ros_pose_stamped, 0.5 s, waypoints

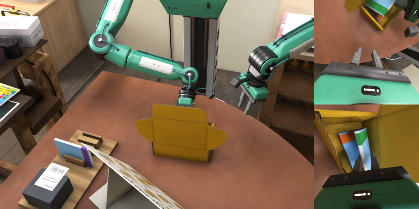R 577 68 83, 72 5 -69, 69 5 72, 25. L 532 282 202, 2 -17 -99, -83 -56 8, 32. Base. Camera 1429 283 1011, -70 -26 -67, -29 96 -7
right_pose: {position: {x: 0.5768, y: 0.0678, z: 0.0835}, orientation: {x: 0.627, y: 0.674, z: 0.286, w: 0.267}}
right_gripper: {position: 0.0247}
left_pose: {position: {x: 0.5316, y: 0.2817, z: 0.2018}, orientation: {x: 0.881, y: -0.467, z: 0.048, w: 0.069}}
left_gripper: {position: 0.0319}
base: {forward: 0.0000, left: 0.0000, turn_left: 0.000}

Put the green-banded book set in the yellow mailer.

right_pose: {position: {x: 0.5781, y: 0.0669, z: 0.0709}, orientation: {x: 0.662, y: 0.712, z: 0.171, w: 0.162}}
right_gripper: {position: 0.0696}
left_pose: {position: {x: 0.5317, y: 0.2819, z: 0.2016}, orientation: {x: 0.881, y: -0.466, z: 0.047, w: 0.069}}
base: {forward: 0.0001, left: -0.0001, turn_left: 0.000}
